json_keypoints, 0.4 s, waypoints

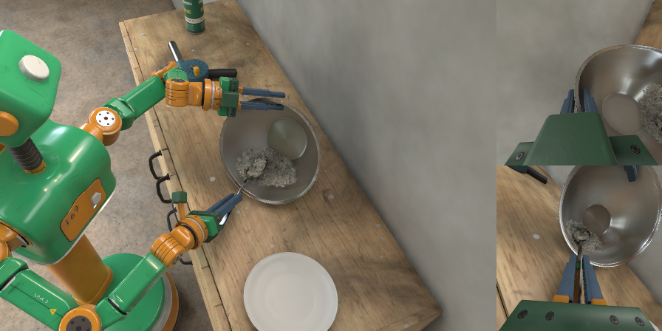R 405 192 45, 20 92 -34, 87 -1 49, 12. L 440 371 223, 87 46 -17, 12 -54 -83, 16. Camera 649 -280 878, -24 55 -80, 92 40 0
{"right": {"points": [380.5, 82.1, 86.2, 390.9, 192.4, 37.4, 418.6, 192.1, 53.1]}, "left": {"points": [334.8, 316.2, 243.5, 441.9, 361.1, 208.1, 437.5, 380.7, 238.1]}}

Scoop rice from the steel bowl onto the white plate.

{"right": {"points": [354.6, 81.9, 97.3, 357.6, 194.8, 54.4, 384.6, 193.2, 61.0]}, "left": {"points": [334.4, 316.2, 245.0, 440.6, 365.1, 216.4, 438.0, 376.3, 233.2]}}
